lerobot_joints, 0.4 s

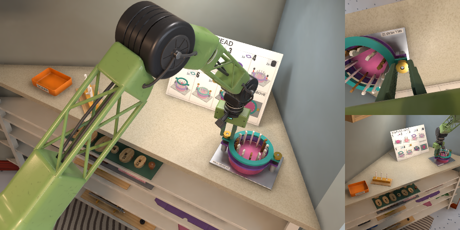R joints 6 46 90 0 44 -23, 939 -91 85, 0 0 -100, -30 96 0, 26. Torso joints 618. Camera 143 -464 1004, 56 45 -70, 66 -75 5
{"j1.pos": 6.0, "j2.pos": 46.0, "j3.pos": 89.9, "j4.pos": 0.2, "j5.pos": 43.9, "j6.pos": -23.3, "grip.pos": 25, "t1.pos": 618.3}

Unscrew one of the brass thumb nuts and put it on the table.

{"j1.pos": 5.9, "j2.pos": 45.9, "j3.pos": 89.9, "j4.pos": -0.3, "j5.pos": 44.1, "j6.pos": -60.6, "grip.pos": 14, "t1.pos": 618.4}
